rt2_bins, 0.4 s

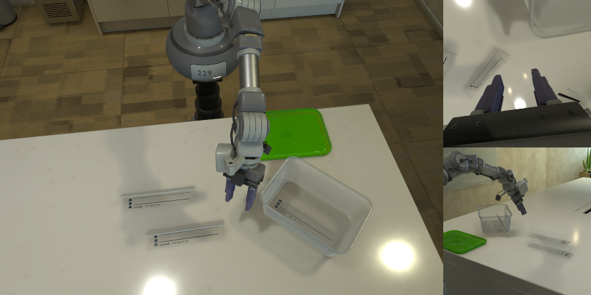R 789 24 149, 44 -16 -88, 59 80 15, 50. Camera 1149 -66 993, -53 6 -84, 12 99 0

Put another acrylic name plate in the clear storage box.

0 127 85 124 163 119 40 100
